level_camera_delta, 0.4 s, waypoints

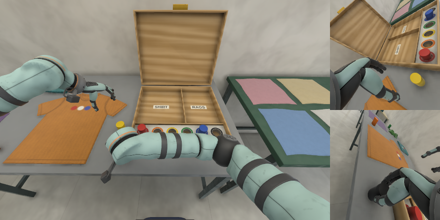R -176 457 199, 0 100 0, -76 0 65, 33, tips 13 15 105, 17 60 106, 4 61 105. L -244 344 365, 0 100 0, -58 0 -82, 66, tips 13 0 105, 17 -79 106, 3 -79 106. Base. Head 0 35. Camera 506, 0 73 69, 100 0 0

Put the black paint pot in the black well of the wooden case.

R500500500500499500482t501519495i500489497m500496498 L500501501500500500501t500500500i500500500m500500500 B500500500 E501500
